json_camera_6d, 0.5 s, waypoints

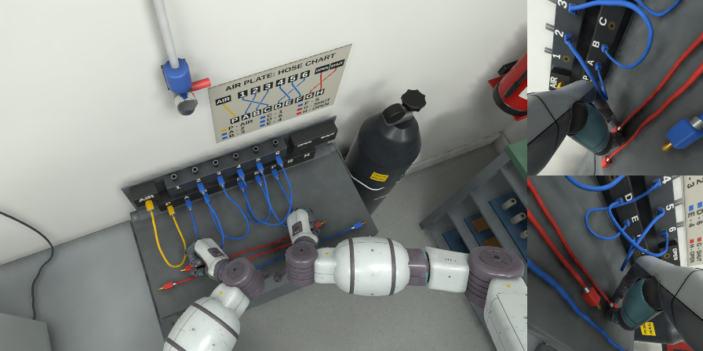R 152 156 1332, 51 10 85, -36 -88 32, 0, tips 21 44 153, 24 74 155, 9 54 89. L -206 266 1274, -57 50 65, 40 86 -31, 0, tips 21 -45 152, 24 -74 154, 9 -54 90. Base. Camera 2059, 2 -40 -92
{"right": {"position": [0.152, 0.156, 1.332], "rotation": [-0.781, 0.468, 0.415, -0.355, -0.878, 0.321], "gripper": 0.000, "thumb": [0.021, 0.044, 0.153], "index": [0.024, 0.074, 0.155], "middle": [0.009, 0.054, 0.089]}, "left": {"position": [-0.206, 0.266, 1.274], "rotation": [0.719, -0.085, 0.690, 0.400, 0.862, -0.311], "gripper": 0.000, "thumb": [0.021, -0.045, 0.152], "index": [0.024, -0.074, 0.154], "middle": [0.009, -0.054, 0.090]}, "base": [0.000, 0.000, 0.000]}

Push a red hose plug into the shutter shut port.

{"right": {"position": [0.153, 0.154, 1.324], "rotation": [-0.781, 0.468, 0.415, -0.356, -0.878, 0.321], "gripper": 0.000, "thumb": [0.023, 0.061, 0.148], "index": [0.027, 0.058, 0.149], "middle": [0.009, 0.054, 0.083]}, "left": {"position": [-0.205, 0.265, 1.267], "rotation": [0.719, -0.085, 0.690, 0.400, 0.862, -0.310], "gripper": 0.000, "thumb": [0.026, -0.079, 0.137], "index": [0.031, -0.040, 0.138], "middle": [0.009, -0.054, 0.084]}, "base": [0.000, 0.000, 0.000]}
